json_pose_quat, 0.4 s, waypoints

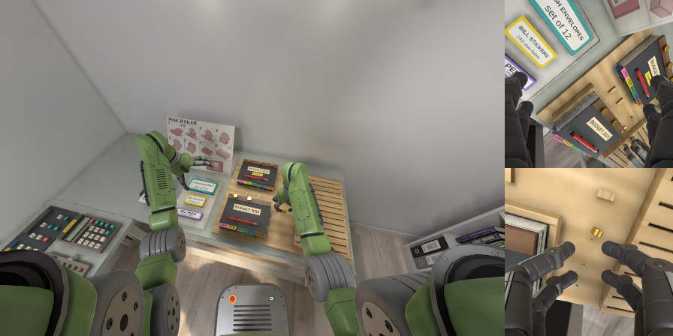R 468 -157 113, 0 0 -100, 6 -100 0, 28, tips 19 -22 146, 18 22 147, -18 22 146, -18 -22 146. L 569 240 235, 24 -28 -93, 59 -72 37, 126, tips 18 74 147, 18 -74 147, -18 -74 147, -18 74 147. Base. Camera 109 -1 838, 63 -1 -77, -1 -100 0
{"right": {"position": [0.468, -0.157, 0.113], "rotation": [0.002, -1.000, -0.029, 0.001], "gripper": 0.028, "thumb": [0.019, -0.022, 0.146], "index": [0.018, 0.022, 0.147], "middle": [-0.018, 0.022, 0.146], "ring": [-0.018, -0.022, 0.146]}, "left": {"position": [0.569, 0.240, 0.235], "rotation": [0.175, 0.924, 0.333, 0.068], "gripper": 0.126, "thumb": [0.018, 0.074, 0.147], "index": [0.018, -0.074, 0.147], "middle": [-0.018, -0.074, 0.147], "ring": [-0.018, 0.074, 0.147]}, "base": [0.000, 0.000, 0.000]}

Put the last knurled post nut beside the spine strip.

{"right": {"position": [0.468, -0.162, 0.050], "rotation": [-0.003, -0.975, 0.223, 0.001], "gripper": 0.027, "ring": [-0.018, -0.021, 0.146]}, "left": {"position": [0.570, 0.240, 0.235]}}
